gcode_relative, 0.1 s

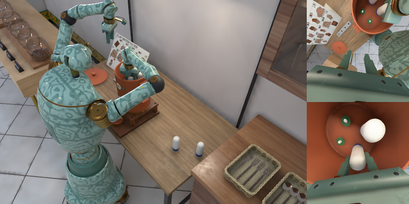R 411 -28 351, 0 0 -100, 58 -81 0, 42. L 410 157 569, -6 10 -99, -85 -52 0, 39. Base. Camera -255 -1067 1429, 44 54 -72, 77 -64 -1

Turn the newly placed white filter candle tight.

T1 G91 G1 X0.4 Y-0.5 Z-0.2 A0.2 B-0.2 C-11.6 S35.6
